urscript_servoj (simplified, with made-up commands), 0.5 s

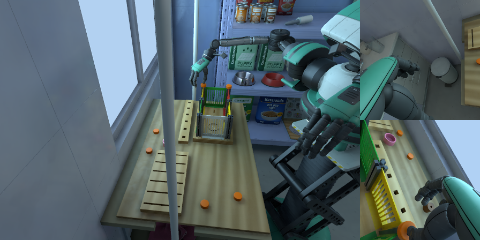R joints 84 113 -85 97 116 -55 -39, 353 -572 194, 0 -1 -100, 96 28 -1, 47, tips 14 15 124, 24 77 125, 6 77 125, -10 41 66, -22 39 60. L joints 114 65 -61 134 91 -110 75, 347 202 418, 0 0 -100, -98 -18 0, 96, tips 15 12 123, 21 -106 124, 4 -106 125, -13 -107 122, -28 -104 102. Torso joints 276. Base. Camera 757 485 754, -21 -78 -59, -96 27 -1
right: servoj([1.4739, 1.9702, -1.4770, 1.7014, 2.0193, -0.9529, -0.6881])
right: rq_move(130)
right: set_thumb([0.014, 0.015, 0.124])
right: set_index([0.024, 0.077, 0.125])
right: set_middle([0.006, 0.077, 0.125])
right: set_ring([-0.010, 0.041, 0.066])
right: set_little([-0.022, 0.039, 0.060])
left: servoj([1.9930, 1.1411, -1.0730, 2.3341, 1.5814, -1.9166, 1.3033])
left: rq_move(0)
left: set_thumb([0.015, 0.012, 0.123])
left: set_index([0.021, -0.106, 0.124])
left: set_middle([0.004, -0.106, 0.125])
left: set_ring([-0.013, -0.107, 0.122])
left: set_little([-0.028, -0.104, 0.102])
set_torso([0.276])
set_base([0.000, 0.000, 0.0000])

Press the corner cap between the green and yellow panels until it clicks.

right: servoj([1.4750, 1.9714, -1.4251, 1.7133, 2.0095, -0.9854, -0.6477])
right: rq_move(139)
right: set_thumb([0.016, 0.018, 0.125])
right: set_index([0.024, 0.078, 0.125])
right: set_little([-0.021, 0.039, 0.060])
left: servoj([1.9941, 1.1455, -1.0702, 2.3345, 1.5841, -1.9164, 1.3004])
set_base([0.000, 0.000, 0.0002])
